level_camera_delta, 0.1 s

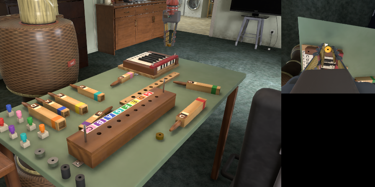R 179 354 1399, 1 100 0, 90 0 -43, 23. Base. Camera 468, 1 44 90, 100 -3 0

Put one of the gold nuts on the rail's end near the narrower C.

R522500452499491500492 B500500500
